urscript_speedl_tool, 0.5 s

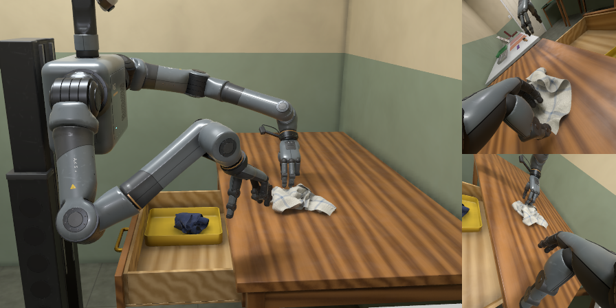R 45 457 1070, 1 100 1, 73 -2 68, 96, tips 17 -13 122, 29 106 123, 6 107 124, -13 41 67. L 190 531 1471, 0 100 -2, -6 2 100, 46, tips 17 -16 124, 26 -78 125, 6 -78 125, -13 -40 66. Base. Camera 1376, 0 29 96, 100 -1 0

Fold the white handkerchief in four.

speedl(in_tool([0.000, 0.000, 0.000, 0.00, 0.00, 0.00]), a=5) # right
rq_move(0) # right
set_thumb([0.000, 0.000, 0.000]) # right
set_index([0.000, 0.000, 0.000]) # right
set_middle([0.000, 0.000, 0.000]) # right
set_ring([0.000, 0.000, 0.000]) # right
speedl(in_tool([-0.005, -0.010, 0.062, 0.00, 0.00, 0.00]), a=5) # left
rq_move(133) # left
set_thumb([0.000, 0.000, 0.000]) # left
set_index([0.000, 0.000, 0.000]) # left
set_middle([0.000, 0.000, 0.000]) # left
set_ring([0.000, 0.000, 0.000]) # left
set_base([0.000, 0.000, 0.000])
